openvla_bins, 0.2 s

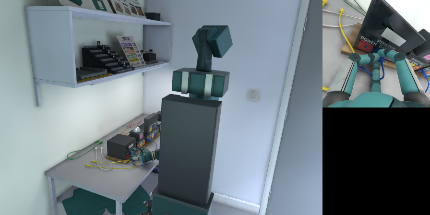R -197 323 1597, -81 3 58, 55 -28 79, 1, tips 0 0 145, 11 6 152, -11 6 151. Base. Camera 1671, 4 -95 -30

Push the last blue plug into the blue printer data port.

131 127 127 124 130 120 40 128 112 134 148 139 139 109 139 139 128 128 128
